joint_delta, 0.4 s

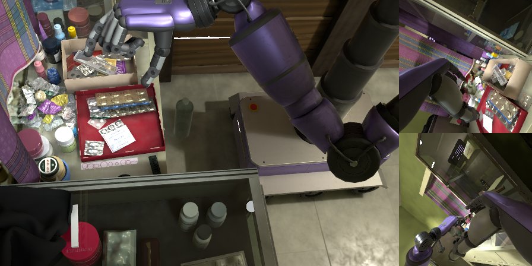R joints 4 12 3 118 81 -56 29, 662 -142 1184, 0 100 -7, 99 1 13, 168, tips 26 -18 216, 37 182 218, 7 183 219, -22 184 213, -49 181 180. L joints 33 19 -41 110 -11 -76 18, 862 207 1041, 47 34 -81, -87 34 -36, 92, tips 26 -1 218, 26 -162 219, 11 -76 130, -17 -71 116, -38 -68 104. Torso joints 603. Camera 823 886 1893, -15 -47 -87, -99 12 10

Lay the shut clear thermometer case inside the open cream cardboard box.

R499500500501497501501500 L503498498499498487495501t500500500i500500500m500500500r500500500l501500500
